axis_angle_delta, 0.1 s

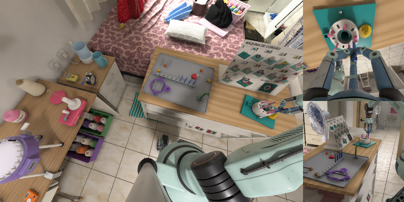R 391 -475 133, -4 0 -100, -77 -63 4, 3, tips 0 -9 146, 9 6 146, -8 4 147. Base. Camera 26 225 704, 35 10 -93, 26 -96 0

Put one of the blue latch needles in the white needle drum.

position: -0.1 0.0 -0.2; gripper: 0.0; thumb: 0.0 0.2 -0.1; index: -0.6 -0.3 -0.3; middle: 0.6 -0.1 -0.3
